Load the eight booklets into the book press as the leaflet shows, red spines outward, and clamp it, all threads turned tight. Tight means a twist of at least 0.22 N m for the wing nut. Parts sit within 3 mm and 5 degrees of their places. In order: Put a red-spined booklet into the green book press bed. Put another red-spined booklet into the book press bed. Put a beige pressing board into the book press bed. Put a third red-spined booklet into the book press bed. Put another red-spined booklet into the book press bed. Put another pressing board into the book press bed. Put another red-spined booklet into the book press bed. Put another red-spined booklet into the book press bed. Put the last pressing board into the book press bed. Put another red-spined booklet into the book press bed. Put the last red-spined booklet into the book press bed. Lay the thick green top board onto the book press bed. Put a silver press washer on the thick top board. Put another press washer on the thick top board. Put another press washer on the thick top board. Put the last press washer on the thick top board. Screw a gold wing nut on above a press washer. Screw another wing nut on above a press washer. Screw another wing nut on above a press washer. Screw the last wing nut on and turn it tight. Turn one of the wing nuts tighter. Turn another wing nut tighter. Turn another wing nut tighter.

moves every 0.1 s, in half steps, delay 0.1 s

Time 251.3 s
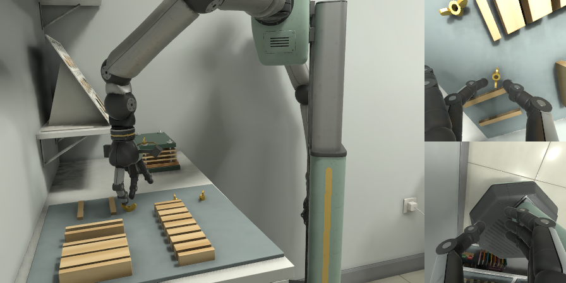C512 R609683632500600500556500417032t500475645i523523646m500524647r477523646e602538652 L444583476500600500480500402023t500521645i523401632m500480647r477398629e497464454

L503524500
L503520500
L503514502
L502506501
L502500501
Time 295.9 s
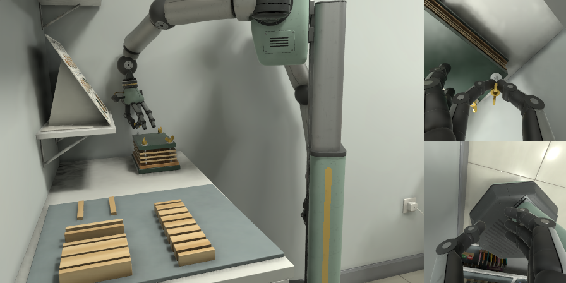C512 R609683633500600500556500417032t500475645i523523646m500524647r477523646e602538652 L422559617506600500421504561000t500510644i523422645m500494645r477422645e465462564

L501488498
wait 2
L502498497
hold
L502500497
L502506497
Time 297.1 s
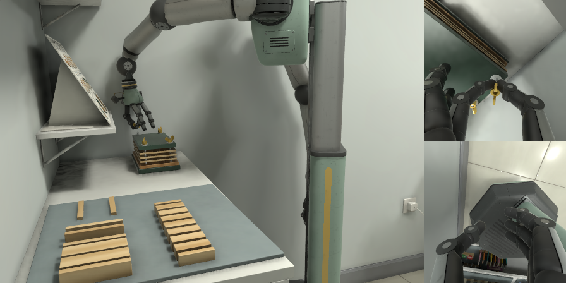C512 R609683633500600500556500417032t500475645i523523646m500524647r477523646e602538652 L421561616506600500420505560000t500510644i523422645m500494645r477422645e465463565

L501514498
L502512497
L502510497
L502508497
L502504497
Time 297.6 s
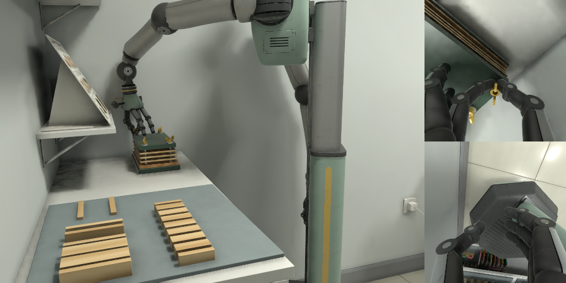C512 R609683633500600500556500417032t500475645i523523646m500524647r477523646e602538652 L421565616506600500421504561000t500510644i523422645m500494645r477422645e466466566

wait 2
Lt500495498m500508497
Lt500499500m500501500
L504502498t500501500m500499500
L505500496499500502500
L505498493t500501500m500499500
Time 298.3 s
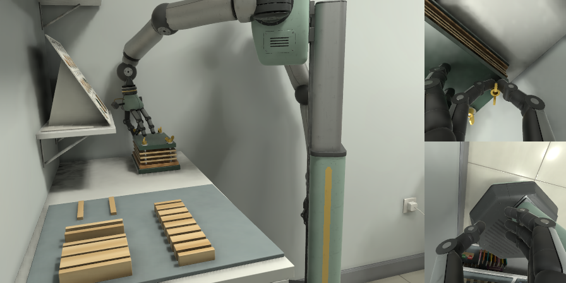C512 R609683633500600500556500417032t500475645i523523646m500524647r477523646e602538652 L421566616505600500421504561001t500512644i523422645m500493645r477422645e466466566

L507496490500500503500t500501499i500498499m500498500r500498499
L508492489499500504500t500505499i500497499m500494500r500497499
L509490487499500504500t500509500i500487493m500489501r500487493
L510488485501500506500t500513499i500483491m500487501r500483490
L508486489501500506500t500514499i500484490m500487501r500484490
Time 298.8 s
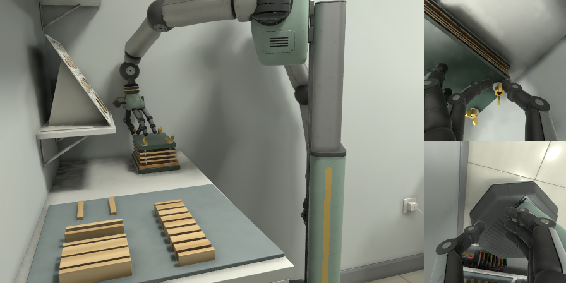C512 R609683633500600500556500417032t500475645i523523646m500524647r477523646e602538652 L422565614502600499421502561017t500520645i523415641m500486645r477415642e463464561

L505490506t500512499i500488491r500487491
L509496526t500505500i500495496r500492494
L523498533t500498501i500492493r500495496
L536498525
L544498507i500496496r500498498
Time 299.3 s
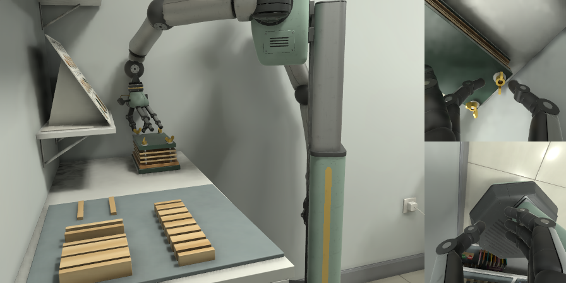C512 R609683633500600500556500417032t500475645i523523646m500524647r477523646e602538652 L426563619500600500421500561037t500530645i523401632m500475646r477399631e464463562

L543498484t500497500i500497497
L531498463e485484452
L516498453i500497498
L492498453t500496499
L470500462t500496499i500497497
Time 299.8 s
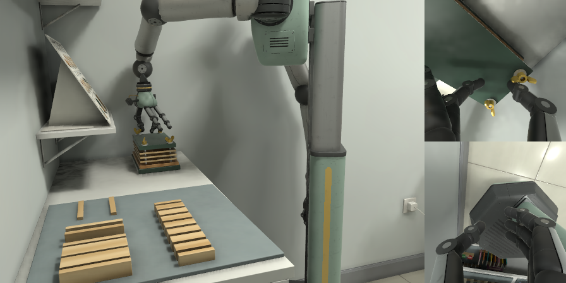C512 R609683633500600500556500417032t500475645i523523646m500524647r477523646e602538652 L433563613500600500421500561036t500529645i523399631m500475646r477397629e460460553

L457500482i500499499
L453500504t500498500i500499499
L464500526t500500501
L483500542t500502501
L507500546t500504501
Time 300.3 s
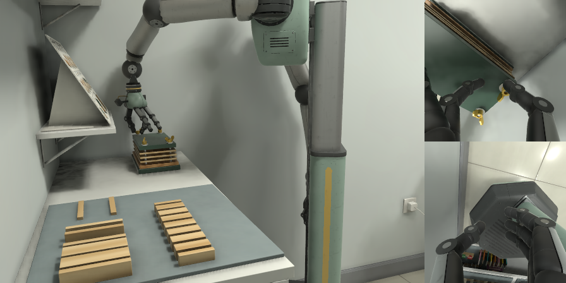C512 R609683633500600500556500417032t500475645i523523646m500524647r477523646e602538652 L424563613501600500420501561029t500522644i523397629m500475646r477397629e461461556

L530500538t500505501
L545498519t500505501
L551498497t500503501
L542498475t500501500
L524498458
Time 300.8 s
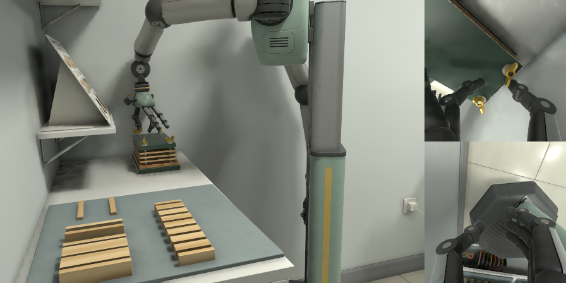C512 R609683633500600500556500417032t500475645i523523646m500524647r477523646e602538652 L432563618500600500420500561037t500530646i523397629m500475646r477397629e463462559

L502498452t500497499
L479498456t500496499
L461500472t500495499
L452500491
L459500517t500499500
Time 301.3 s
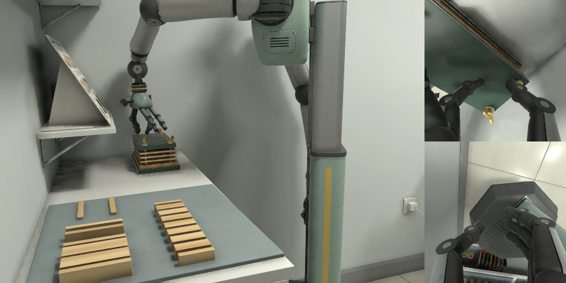C512 R609683633500600500556500417032t500475645i523523646m500524647r477523646e602538652 L428564609500600500421500561033t500525645i523397629m500475646r477397629e460460550

L472500536
L498500545
L522498542t500503501
L538498526t500504501
L549498507
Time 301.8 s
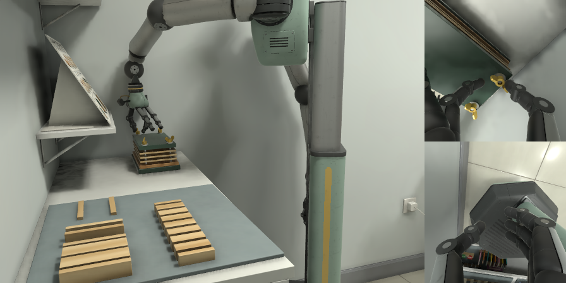C512 R609683633500600500556500417032t500475645i523523646m500524647r477523646e602538652 L425564619500600500420500560033t500526645i523397629m500475646r477397629e464463562

L546498483
L534498463
L512498452
L490500451t500496499
L471500465
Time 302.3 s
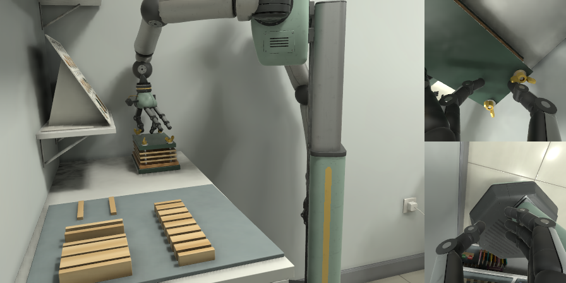C512 R609683633500600500556500417032t500475645i523523646m500524647r477523646e602538652 L433564613500600500421500561037t500530646i523397629m500475646r477397629e460461552

L455500481t500496499
L454500507
L463500528
L487500542
L509498546t500503501
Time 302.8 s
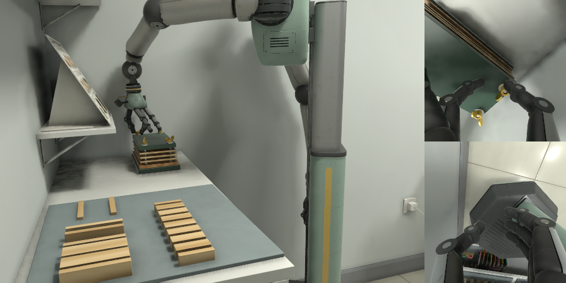C512 R609683633500600500556500417032t500475645i523523646m500524647r477523646e602538652 L423564613500600500420501561030t500523644i523397629m500475646r477397629e461462556

L531498536t500504501
L545498519t500504501
L549498493
L541498470
L521498456
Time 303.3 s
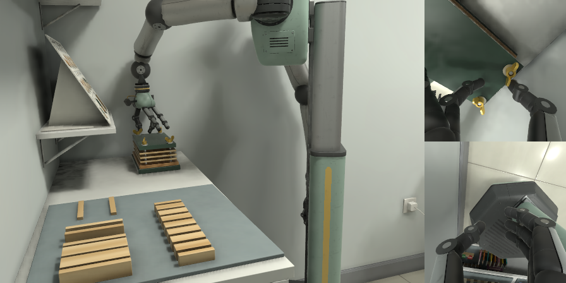C512 R609683633500600500556500417032t500475645i523523646m500524647r477523646e602538652 L432564618500600500421500561037t500530646i523397629m500475646r477397629e463463559

L502498452
L482498460t500495499
L463500469t500495499
L456500486t500495499
L457500502
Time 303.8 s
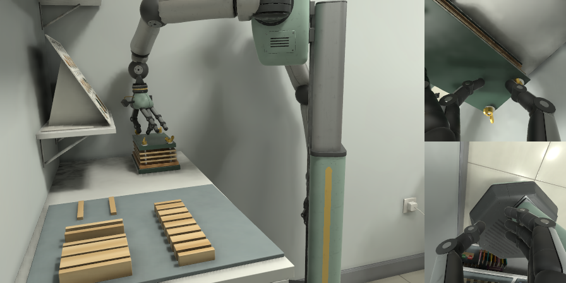C512 R609683633500600500556500417032t500475645i523523646m500524647r477523646e602538652 L429564610500600500421500561032t500524644i523397629m500475646r477397629e460462550

L466502520t500502501
L479502529t500506502
L491500523t500508502
Lt500510502
Lt500512503
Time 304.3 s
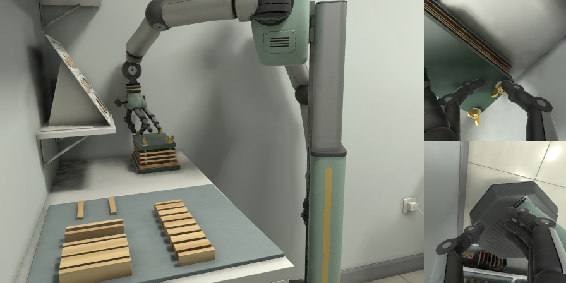C512 R609683633500600500556500417032t500475645i523523646m500524647r477523646e602538652 L423564614500600499420501560027t500520643i523397629m500475646r477397629e463464559

Lt500512502
Lt500511502
Lt500508502
L502498501t500503501m500501500
L501496496
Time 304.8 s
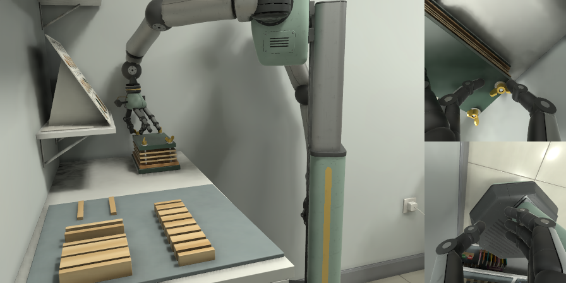C512 R609683633500600500556500417032t500475645i523523646m500524647r477523646e602538652 L423564614500600499420500560035t500528645i523397629m500475646r477397629e463464559

L501488496
L501474496t500499500
L514466498
L534466500t500498500
L561472504t500498499
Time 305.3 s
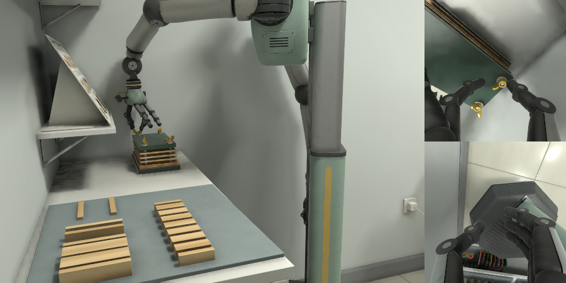C512 R609683633500600500556500417032t500475645i523523646m500524647r477523646e602538652 L425559614500600500421500561035t500528646i523397629m500476646r477397629e461460556

L591480506e492478473
L602486508
L599488509t500499500
L581492506e502482501
L555494502e502478504
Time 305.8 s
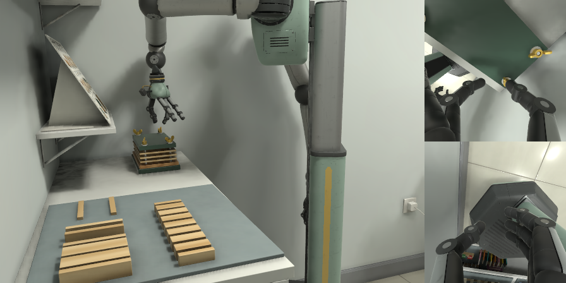C512 R609683633500600500556500417032t500475645i523523646m500524647r477523646e602538652 L449555616500600500421500561033t500526645i523397629m500476646r477397629e460456550

L527496500e502488504
L511498498
hold
hold
hold
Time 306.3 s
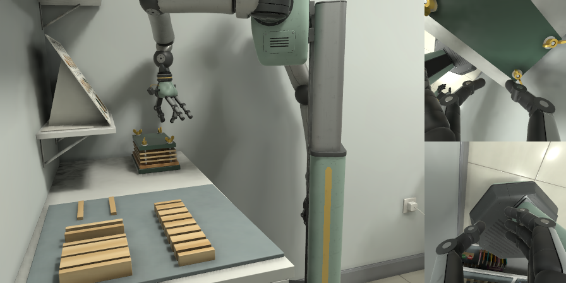C512 R609683633500600500556500417032t500475645i523523646m500524647r477523646e602538652 L454554617500600500420500561032t500526645i523397629m500476646r477397629e460453550

Lt500503502i500502502m500497502r500502502
Lt500516504i500509507m500484504r500509507
Lt500530504i500519513m500469504r500519513
Lt500543499i500522514m500457499r500523514
Lt500539496i500521511m500467497r500521511
Lt500525496m500479496
